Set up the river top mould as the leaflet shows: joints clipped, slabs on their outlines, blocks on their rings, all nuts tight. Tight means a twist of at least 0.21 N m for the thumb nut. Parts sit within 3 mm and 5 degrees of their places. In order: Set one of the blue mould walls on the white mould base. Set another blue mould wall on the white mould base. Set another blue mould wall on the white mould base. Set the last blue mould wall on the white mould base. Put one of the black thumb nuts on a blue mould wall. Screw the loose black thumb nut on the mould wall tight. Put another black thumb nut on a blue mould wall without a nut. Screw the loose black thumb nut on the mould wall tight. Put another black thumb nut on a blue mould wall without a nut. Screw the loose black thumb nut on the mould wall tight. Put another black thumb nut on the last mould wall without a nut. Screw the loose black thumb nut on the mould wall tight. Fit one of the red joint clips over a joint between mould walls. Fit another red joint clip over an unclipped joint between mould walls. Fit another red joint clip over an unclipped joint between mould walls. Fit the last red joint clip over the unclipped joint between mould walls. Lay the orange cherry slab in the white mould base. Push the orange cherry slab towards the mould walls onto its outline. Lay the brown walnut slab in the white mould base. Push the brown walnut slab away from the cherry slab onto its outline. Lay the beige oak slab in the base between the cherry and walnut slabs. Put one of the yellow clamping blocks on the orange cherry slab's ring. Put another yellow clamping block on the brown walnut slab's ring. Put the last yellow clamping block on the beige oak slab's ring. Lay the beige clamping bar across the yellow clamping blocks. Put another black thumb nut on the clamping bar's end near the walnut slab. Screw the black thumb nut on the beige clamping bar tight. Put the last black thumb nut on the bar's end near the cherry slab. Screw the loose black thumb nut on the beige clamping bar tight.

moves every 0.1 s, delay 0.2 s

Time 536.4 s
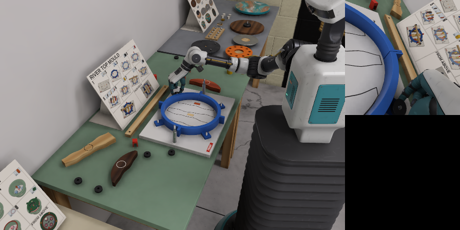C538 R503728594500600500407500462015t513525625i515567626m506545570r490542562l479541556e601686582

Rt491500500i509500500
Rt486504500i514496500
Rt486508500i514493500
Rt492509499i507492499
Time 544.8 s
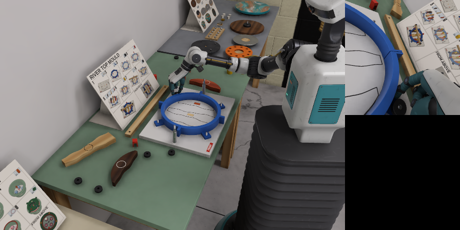C538 R503728594500600500407501462009t498529625i531563626m506545570r490542562l479541556e601686582

Rt511508500i493489497
Rt511508500i493490497
Rt511508499
Rt512508498i494491496
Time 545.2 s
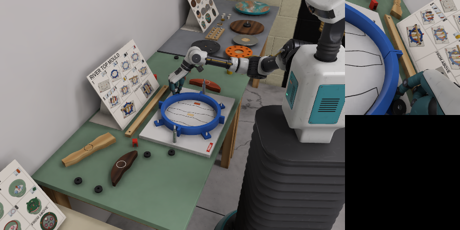C538 R503728594500600500407500462005t501533625i529560626m506545570r490542562l479541556e601686582

Rt513509498i493491496
Rt514509497i493490496
Rt514511497i493489496
Rt513512497i494488496
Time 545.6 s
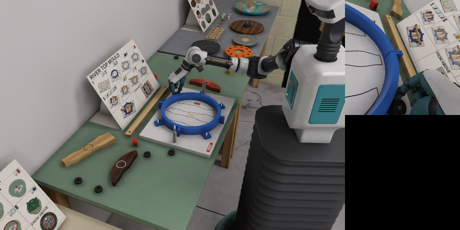C538 R503728594500600500407500462009t505530625i523563626m506545570r490542562l479541556e601686581

Rt512513496
Rt507499500i496501500
Rt506497500i498503500
Rt504496500i499505500
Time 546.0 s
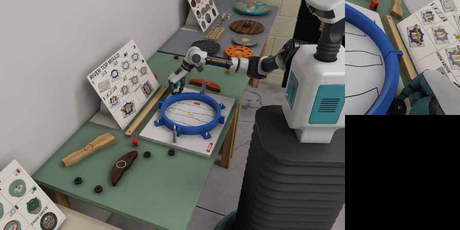C538 R503728594500600500408500462013t511527624i516565626m506545570r490542562l479541556e601686581

Rt499497500i503503500
Rt491500500i508500500
Rt486504500i514496500
Rt485508500i513493500
